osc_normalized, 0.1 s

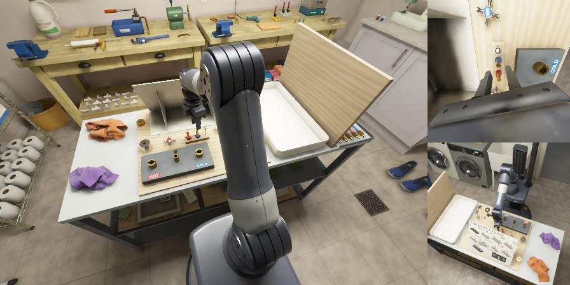R 563 44 117, 0 0 -100, -97 -25 0, 32. Base. Head -17 52. Camera 13 131 682, 59 -18 -79, -30 -96 0

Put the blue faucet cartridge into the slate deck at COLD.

[0.003, 0.002, -0.021, 0.000, 0.000, 0.000, 0.42, 0.000, 0.000, 0.000, 0.000, 0.000]
